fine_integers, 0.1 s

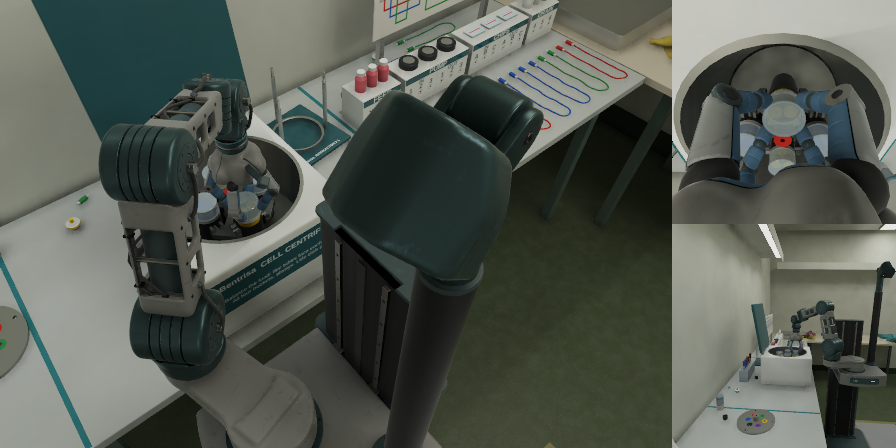R -148 -404 230, 0 0 -100, 72 -70 0, 50, tips 0 -34 156, 34 0 157, 0 35 157, -35 0 157. Base. Camera 160 301 1053, -39 -50 -77, -78 62 -1
-14826,-40381,22994,-28924,-12172,-1,4966,0,-3374,15650,3393,0,15691,0,3492,15705,-3477,0,15688,0,0,0

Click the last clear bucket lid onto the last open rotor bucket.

-14770,-40313,22383,-28928,-12169,10,3481,0,-1334,14805,97,0,14089,0,163,14019,-186,0,14089,-1,0,3
